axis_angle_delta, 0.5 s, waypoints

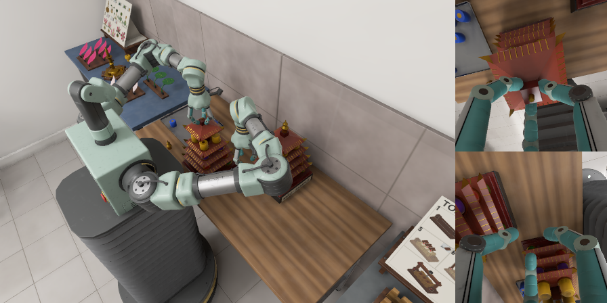R 428 -199 248, 0 0 -100, -71 70 0, 41, tips 0 -29 146, 25 14 147, -25 14 147. L 411 50 291, 0 0 -100, 26 -97 0, 25, tips 0 19 146, 19 -11 147, -18 -10 146. Base. Camera -65 -787 1118, 39 56 -73, 78 -63 -6

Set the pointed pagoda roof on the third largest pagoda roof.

right position: 0.0 0.0 0.0; rotation: -0.95 -0.32 -0.02 0.1; gripper: 4.1; thumb: 0.0 0.0 0.0; index: 0.0 0.0 0.0; middle: 0.0 0.0 0.0
left position: -0.1 -0.1 -1.7; rotation: -0.59 0.81 0.00 0.1; gripper: 1.0; thumb: 0.0 -1.4 -0.7; index: -2.0 1.2 -1.2; middle: 1.7 0.7 -0.9
base: 0.0 0.0 0.0
